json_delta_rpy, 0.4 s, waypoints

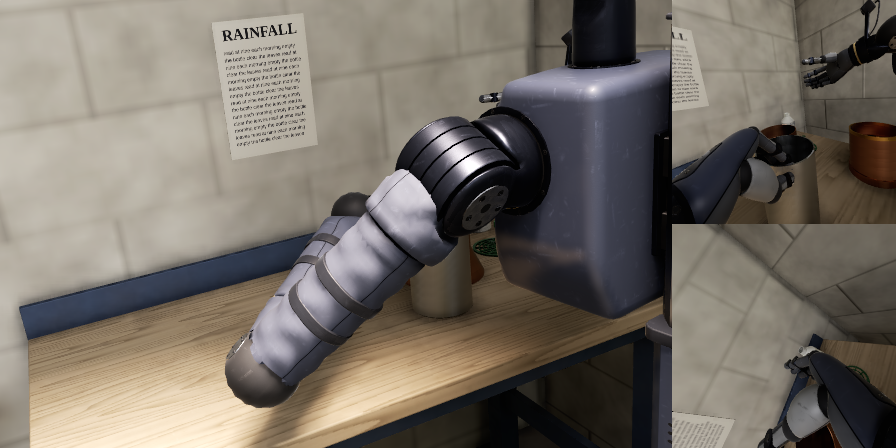R 520 -284 1077, 87 50 -7, 45 -83 -33, 96, tips 15 -12 123, 21 106 124, 4 106 125, -13 107 122, -28 104 102. L 431 -25 902, -4 -69 -72, -74 51 -45, 0, tips 16 -40 123, 24 -53 126, 6 -52 124, -10 -40 63, -21 -40 57. Base. Camera -479 705 1294, 82 -48 -30, -53 -84 -12

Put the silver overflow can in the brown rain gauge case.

{"right": {"position": {"x": -0.3, "y": 0.0, "z": 0.2}}, "left": {"position": {"x": 0.1, "y": -0.1, "z": 36.3}, "rotation": {"roll": 0.0, "pitch": -0.2, "yaw": 0.0}, "thumb": {"thumb_x": 5.7, "thumb_y": -38.1, "thumb_z": -23.8}, "index": {"index_x": -6.9, "index_y": 24.3, "index_z": -12.9}, "middle": {"middle_x": -1.2, "middle_y": 18.4, "middle_z": -11.6}, "ring": {"ring_x": 0.0, "ring_y": 0.0, "ring_z": -3.9}, "little": {"little_x": 0.1, "little_y": -1.3, "little_z": -2.9}}}
